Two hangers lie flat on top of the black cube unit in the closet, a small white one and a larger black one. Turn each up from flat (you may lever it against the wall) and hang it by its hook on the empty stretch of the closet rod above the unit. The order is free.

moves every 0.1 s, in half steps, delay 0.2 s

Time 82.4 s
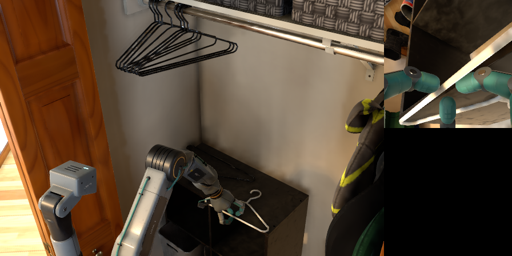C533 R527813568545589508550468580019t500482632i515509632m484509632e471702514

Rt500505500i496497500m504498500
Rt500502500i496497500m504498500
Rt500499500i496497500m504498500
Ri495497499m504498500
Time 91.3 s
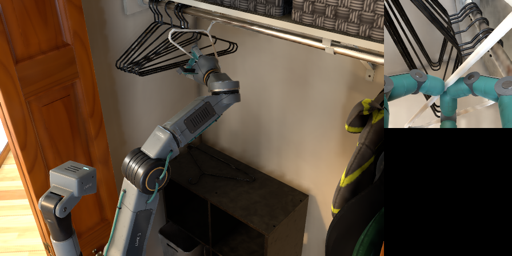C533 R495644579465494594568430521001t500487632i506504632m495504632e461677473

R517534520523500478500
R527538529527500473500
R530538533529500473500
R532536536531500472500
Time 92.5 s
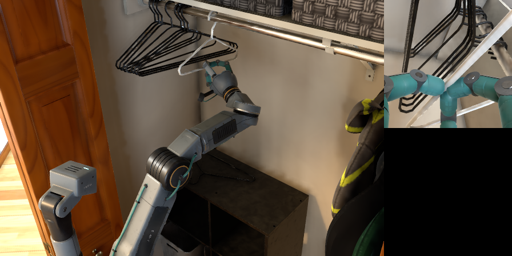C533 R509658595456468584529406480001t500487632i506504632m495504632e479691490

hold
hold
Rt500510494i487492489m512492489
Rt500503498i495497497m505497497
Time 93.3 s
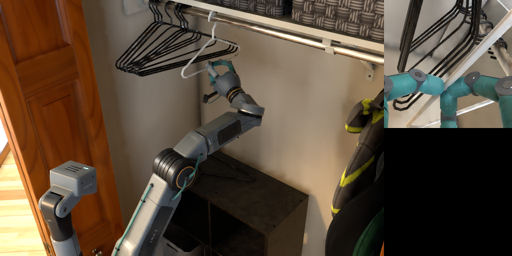C533 R510658595456467583528407478005t500485632i508505633m493504632e479691491

Rt500479506i526515508m474515509
Rt500476513i526515514m473515514
Rt500487512
Ri508504506
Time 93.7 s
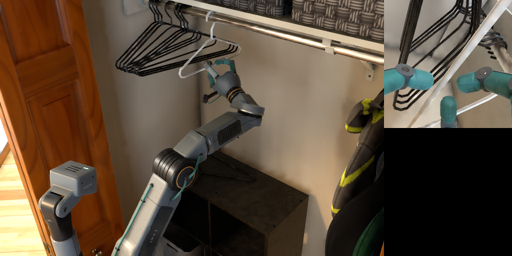C533 R510658595456467583528406478045t500467636i525515637m475515638e479691491

Rm497501502
Rt500500501
hold
Rt500498500
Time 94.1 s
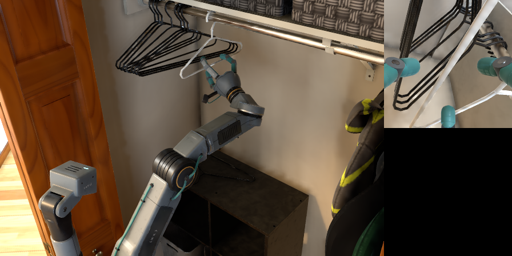C533 R510658595456467583528406478070t500458646i538522646m462522646e479691491

hold
hold
hold
hold
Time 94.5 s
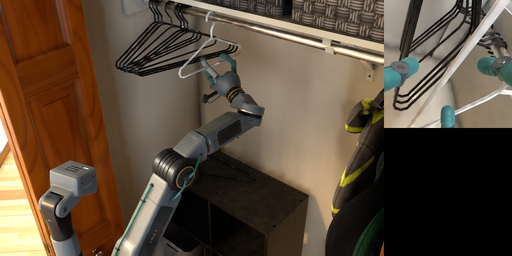C533 R510658595456467583528406478072t500456646i538522646m462522647e479691491

R511508478
R521522459497500497500
R519554461490500491500
R507584481483500483500
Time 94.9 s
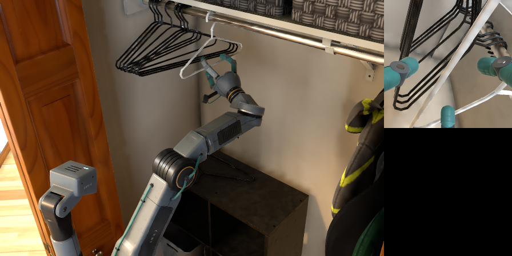C533 R511659593456467584528406478072t500456646i538522646m462522647e480690489

R492604509475498476500
R484610524470498470500
R479608531469496469500
R479604531469496466500
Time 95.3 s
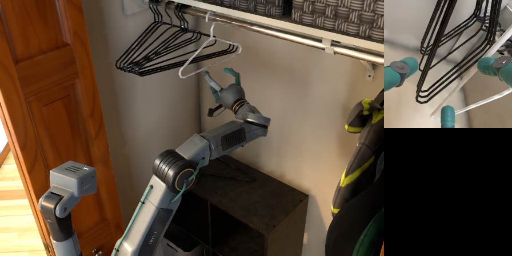C533 R512675591453482586518402489072t500456646i538522646m462522647e480690488

R480600529471496465500
R483598527471496465500
R486598524472496466500
R488596523472496466500
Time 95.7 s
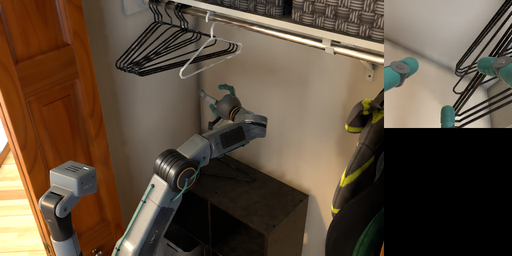C533 R508697597450511586494401510072t500456646i538522646m462522647e480692491

R491592520473496465500
R494590518473494465500
R497588515475494464500
R502584514476494462500
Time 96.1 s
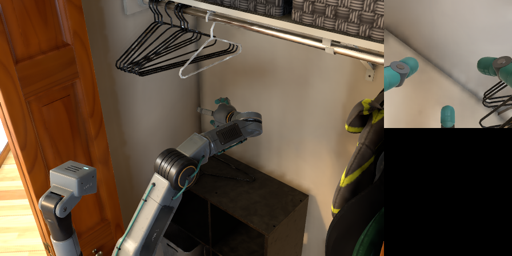C533 R507713600452533581476406523072t500456646i538522646m462522647e480694495

R503580513476494462500
R507578512476494462500
R510576512478494461500
R513572513481492461500
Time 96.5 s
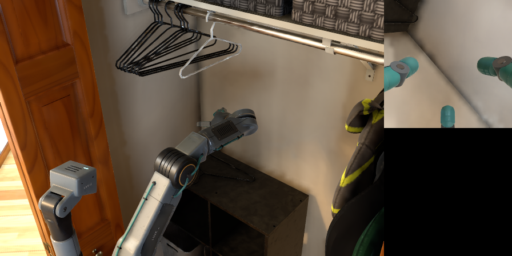C533 R508729602459554573454418535072t500456646i538522646m462522647e479696500

R514568514481492461500
R517566514482492460500
R520562515482492460500
R521560516484492459500
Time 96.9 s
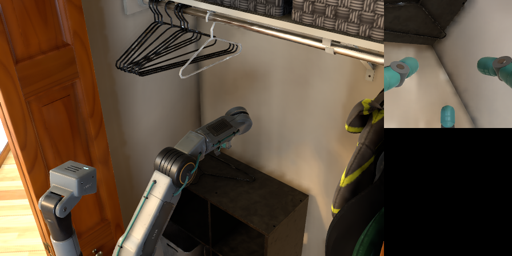C533 R511743605471571564435436541072t500456646i538522646m462522647e478699505

R522554520485490460500
R522552523487490459500
R522550526487490459500
R521548529488490458500
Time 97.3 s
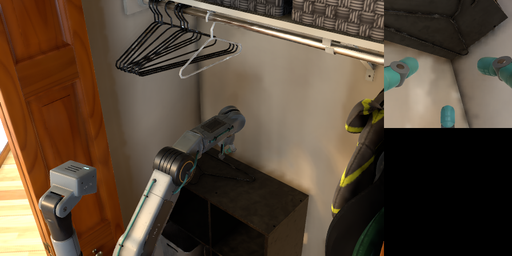C533 R516756608489584554417462542072t500456646i538522646m462522647e477703511

R521548535490488459500
R518550540490488459500
R513558549492486460500
R508566556494486461500
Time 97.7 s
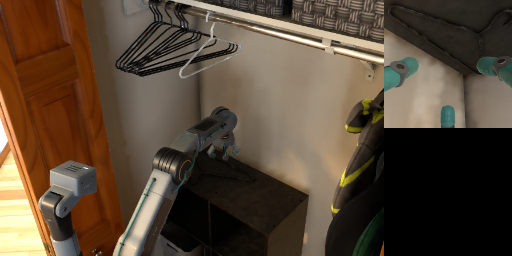C533 R520765614507588548408487537072t500456646i538522646m462522647e475708517

R501572554497488471500
R494570546497492481500
R493548529
hold
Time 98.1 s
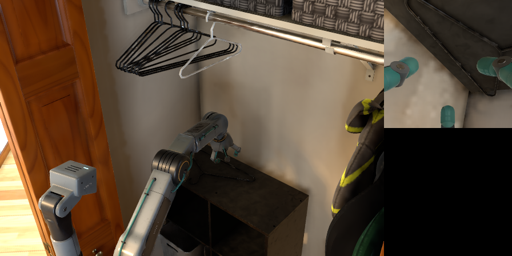C533 R522776623519587546405505530072t500456646i538522646m462522647e473717525

hold
R500498497502500499500
hold
hold
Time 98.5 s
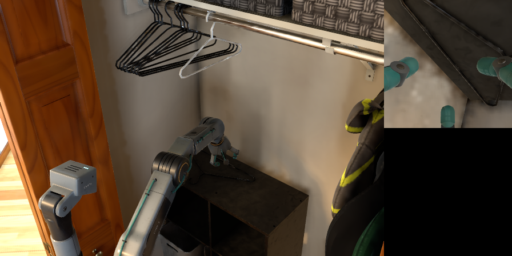C533 R521780626521586546405508529072t500456646i538522646m462522647e473719527

hold
hold
R499498498
R504508515502498499500
R513528544505494493500
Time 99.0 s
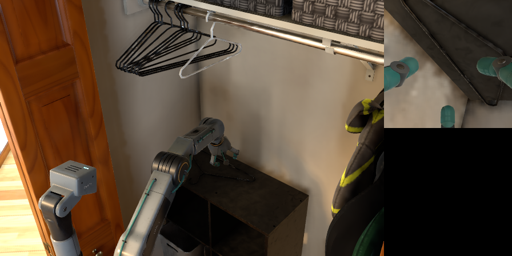C533 R521780626521586546405508529072t500456646i538522646m462522647e473718527

R519550567508490488500
R520564574510486484500
R516568562510486484500
R510570546510488487500
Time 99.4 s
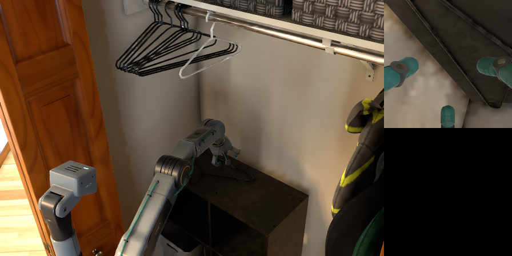C533 R524786634523584549404511526072t500456646i538522646m462522647e475731533

R506564529
R502556514505496496500
R498540504
R495522494500500500500
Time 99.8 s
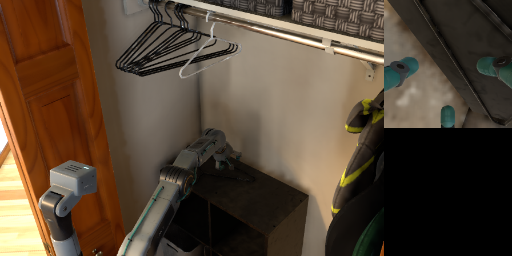C533 R526800642525580555404517520072t500456646i538522646m462522647e476742537

R491508486498502501500
R490500482497502503500
R486500477495502504500
R483500470495502507500
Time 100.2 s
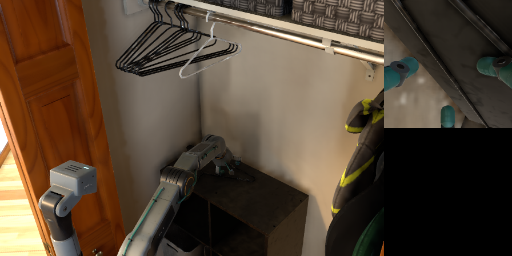C533 R525803641525580555404517520072t500456646i538522646m462522647e475740536

R477500460494504508500
R470500445491504510500
R461502431486504512500
R455502421485506513500
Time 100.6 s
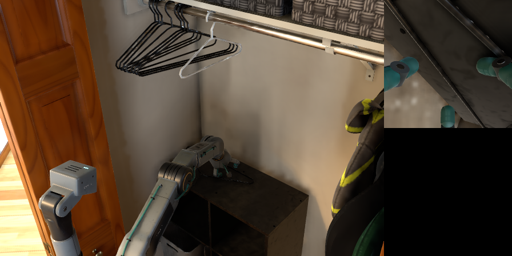C533 R522804635523583551403514521072t500456646i538522646m462522647e474731534

R452504415484506516500
R450504412484508516500
R452504415484506516500
R453504419483506514500
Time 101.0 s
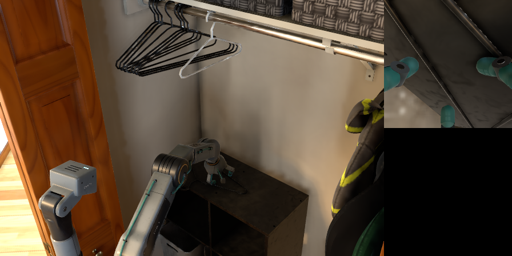C533 R512805619517589542403507524072t500456646i538522646m462522647e471718527

R461504428485506513500
R467504442488504510500
R477502460491502508500
R486500477
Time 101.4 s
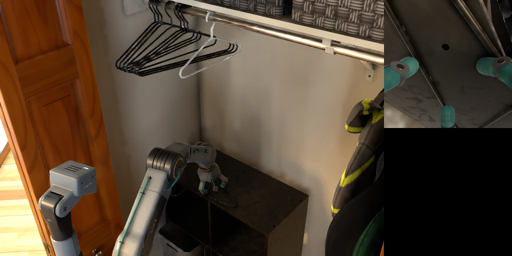C533 R506806607512593535404502527072t500456646i538522646m462522647e468710522

hold
hold
hold
R500490500t500504496i495497493m505497493
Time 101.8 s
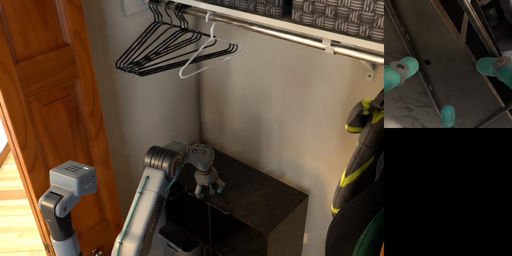C533 R503806603510594532404500528072t500456646i537522646m462522647e468708521

R496480498501500502500t500510492i490494486m511494486
R481480493502498509500t500512487i490494487m510495487
R462490485506494516500t500511490i491495493m509495493
R446508479507490520500t500507494i491495498m509495498
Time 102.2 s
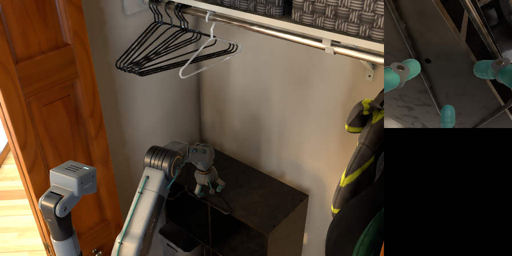C533 R502804603508594532404499527050t500465638i528516635m472516635e467707520

R442524478508488522500i490494499m511494499
R453532482505490519500t500503500i495497500m505497500
R469532487504494515500t500505500i496497500m505497500
R484530493t500507500i497498500
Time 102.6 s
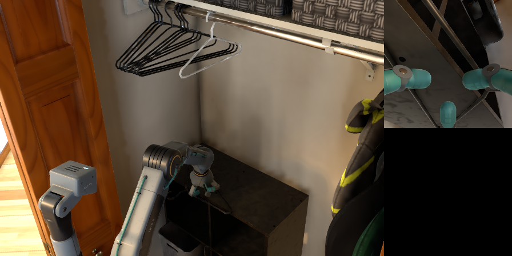C533 R492807599494593536403486521030t500473633i518511632m482511633e467705518

R492526496
R496520498t500504500
R499512498t500500499i498499499m502499499
R500506500t500502498i496498497m505497497
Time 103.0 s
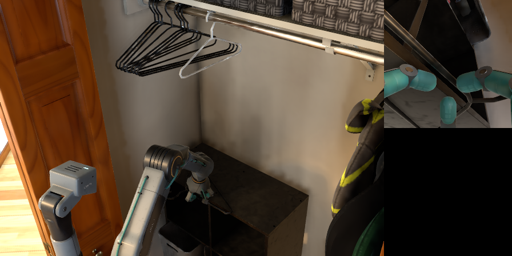C533 R490812599490592537404482520021t500480633i516509632m484509633e468707519

Rt500501500i499500500m501499499
Rt500502500i497499499m503498498
Rt500501502i502501502m497501502
hold
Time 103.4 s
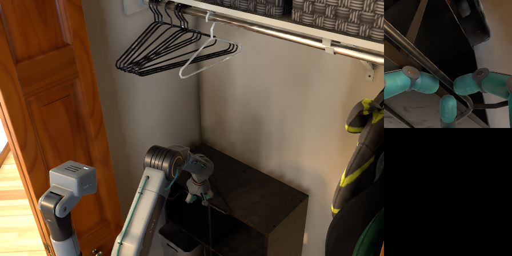C533 R490813599491592537404482520016t500482631i513508631m487507631e468707520

Rm497502501
Rt500500501m499501500
hold
hold
hold
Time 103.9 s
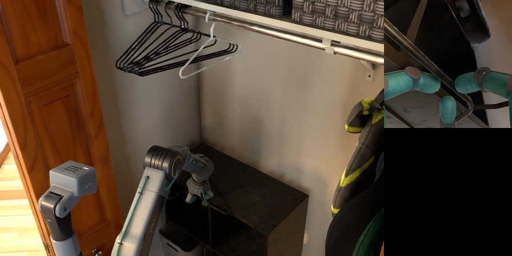C533 R490813599491593537404482520019t500482633i515508633m485509632e468707520

hold
hold
Rt500499500
hold
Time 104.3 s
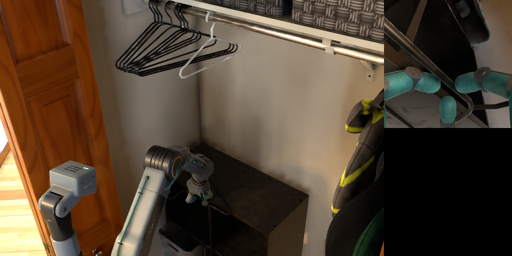C533 R490813599491593537404482520019t500483633i515508633m485509632e468707520

hold
hold
hold
hold
hold
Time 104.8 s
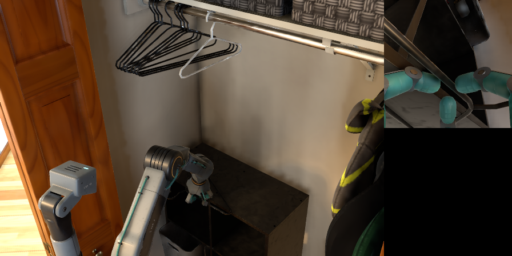C533 R490813599491593537404482520019t500482633i515508633m485509632e468707520

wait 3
Rt500499500
hold
Rt500501500i499499500m501500500
Rt500505500i496498500m504498500
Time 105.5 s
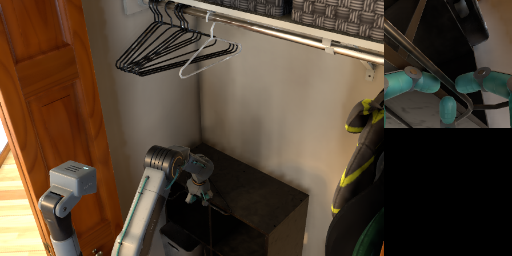C533 R490813599491592537404482520019t500482633i515508633m485509632e468707520

hold
Rt500505500i495498500m504497500
Rt500504500i495497500m504497500
Rt500499500i500500499m504497500
Ri501500499m504498500
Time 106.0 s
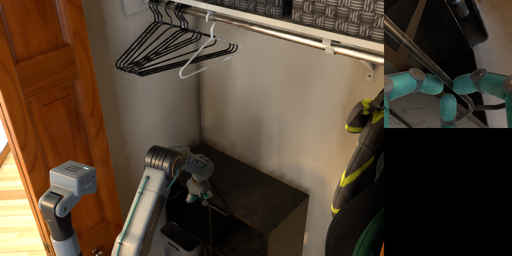C533 R490813599490592537404482520010t500487633i511507633m489506633e469707520

Rm505498500
Rm505498500
Rt500504498i495497497m504498497
Rt500508495i489494492m509495491
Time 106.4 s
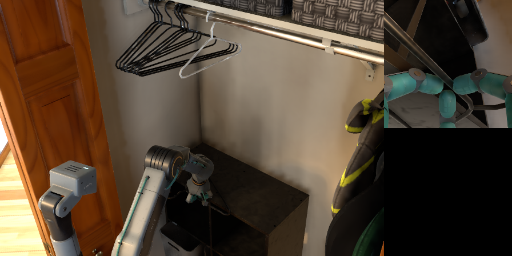C533 R490813599490592537404482520008t500485633i513507633m493503634e469707520

Rt500512492i483491487m514493486
Rt500512491i482490485m516493484
Rt500510493
Rm516494486
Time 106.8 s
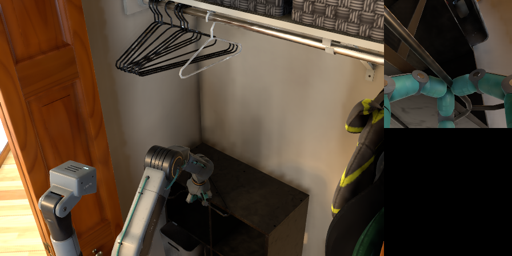C533 R490813599490592537404482520002t500490630i510506631m493500631e469707520

Ri484491487
hold
hold
hold
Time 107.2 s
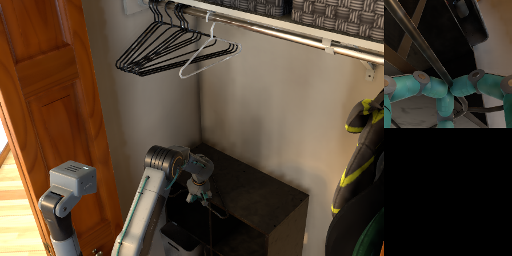C533 R490813599491593537404482520002t500491630i510506631m493500631e469707520

hold
hold
R503484500
R505462503
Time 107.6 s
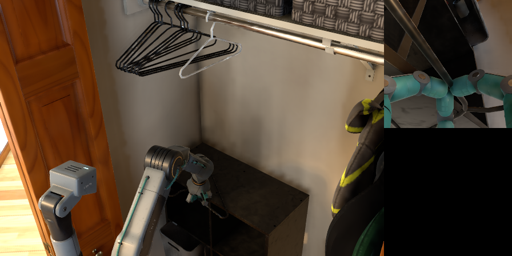C533 R490813599491593537404482520002t500491630i510506631m493500631e469707520

R512438511m516495486
R518426519
R525420526
R527418529
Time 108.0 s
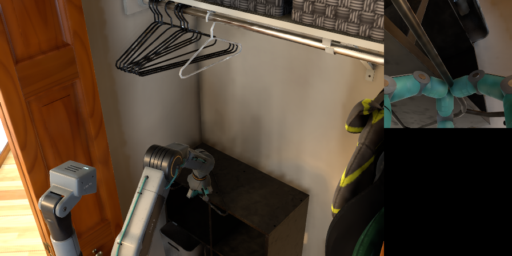C533 R492805601491592537404482520002t500491630i509506631m493500631e468705518

R526418528
R522420523i485490487
R516438516
R509464508
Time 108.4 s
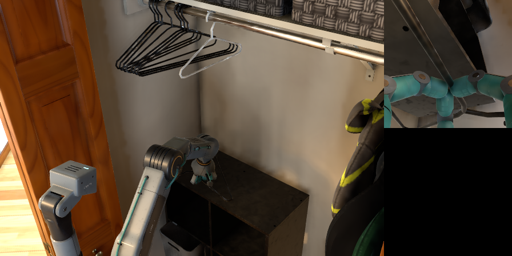C533 R497788606490593537404482520002t500491630i509506631m493500631e469704517

hold
hold
hold
R497496500
